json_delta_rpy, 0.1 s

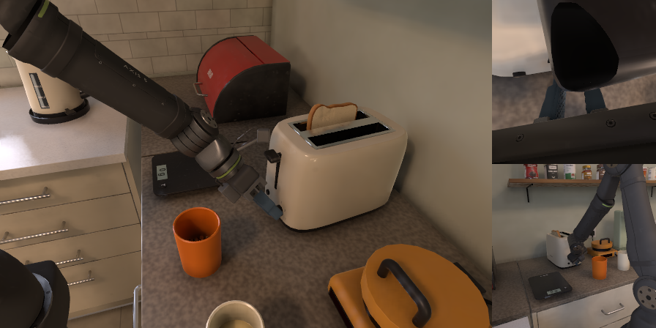R 540 28 42, 60 -33 -73, 9 -88 47, 23. Camera 368 -362 471, 23 77 -59, 96 -28 1

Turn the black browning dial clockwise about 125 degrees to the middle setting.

{"arm": {"position": {"x": 0.0, "y": -0.3, "z": 0.1}, "rotation": {"roll": 1.3, "pitch": -0.1, "yaw": 0.0}, "grip": 0.30}}
